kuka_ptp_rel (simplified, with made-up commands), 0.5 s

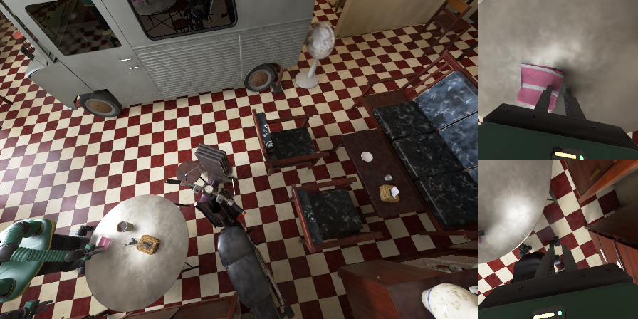R joints 33 11 24 120 -6 50 -5, 404 -265 797, 0 0 -100, -1 -100 0, 20. L joints -28 49 -13 98 7 35 7, 498 80 615, 1 11 -99, -13 -99 -11, 29. Torso joints 434. Base. Camera 1788 309 2235, -9 39 -92, 99 8 -6

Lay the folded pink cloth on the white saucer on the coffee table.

R: PTP_REL {A1 -0.11, A2 0.16, A3 0.01, A4 -0.19, A5 -0.12, A6 0.10, A7 0.18}
L: PTP_REL {A1 0.62, A2 0.38, A3 0.21, A4 -0.01, A5 0.02, A6 -0.40, A7 -0.46}
L: GRIP(26.1)
